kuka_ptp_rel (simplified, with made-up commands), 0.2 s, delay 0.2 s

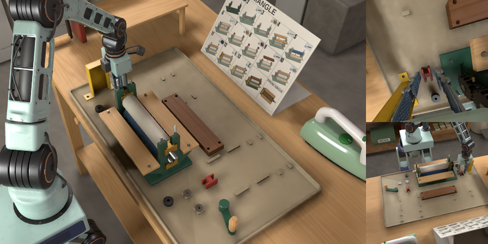R joints -50 37 -15 101 13 44 29, 422 316 41, 0 0 -100, -1 -100 0, 42. Torso joints 368. Base. Camera -9 -695 1112, 37 55 -75, 83 -56 0

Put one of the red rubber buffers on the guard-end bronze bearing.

PTP_REL {A1 -0.02, A2 0.08, A3 0.02, A4 0.04, A5 0.02, A6 -0.12, A7 0.02}
